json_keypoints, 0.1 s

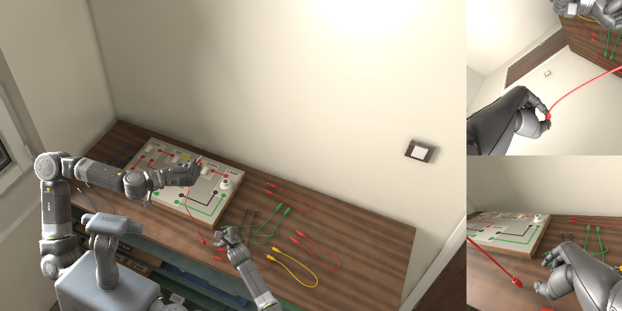R 472 -164 895, 0 65 -76, 100 0 0, 18, tips 15 24 125, 15 70 125, 6 44 74, -10 40 66, -22 39 60. L 493 -66 1267, 100 -1 -9, 1 100 0, 0, tips 13 -36 124, 18 -57 127, 6 -45 62, -10 -44 55, -22 -42 51. Base. Camera -323 -605 2364, 61 30 -74, 46 -89 2
{"right": {"points": [471.7, -241.2, 986.5, 452.5, -163.7, 894.9, 490.8, -163.7, 894.8], "thumb": [14.9, 23.5, 124.6], "index": [15.2, 70.0, 125.2], "middle": [6.1, 43.6, 74.1], "ring": [-10.0, 40.2, 66.2], "little": [-21.5, 39.2, 59.6]}, "left": {"points": [373.5, -65.3, 1277.4, 493.1, -56.1, 1266.6, 492.9, -76.3, 1266.6], "thumb": [12.7, -36.0, 124.3], "index": [17.8, -57.4, 126.5], "middle": [6.3, -45.0, 62.1], "ring": [-10.4, -43.5, 55.4], "little": [-21.9, -41.9, 50.9]}, "base": [0.0, 0.0, 0.000]}

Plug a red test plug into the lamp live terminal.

{"right": {"points": [471.2, -223.3, 987.2, 443.2, -156.7, 889.0, 485.8, -153.5, 888.4], "thumb": [14.8, 20.5, 124.6], "index": [15.2, 73.0, 125.2], "middle": [6.0, 43.7, 73.5], "ring": [-10.1, 40.3, 65.4], "little": [-21.3, 39.3, 59.6]}, "left": {"points": [373.5, -65.4, 1277.3, 493.1, -56.3, 1266.6, 493.0, -76.3, 1266.5], "thumb": [16.9, -51.1, 119.3], "index": [18.9, -42.8, 121.3], "middle": [6.3, -45.0, 61.9], "ring": [-10.6, -43.8, 55.0], "little": [-21.3, -41.0, 51.2]}, "base": [-0.1, 0.1, 0.000]}
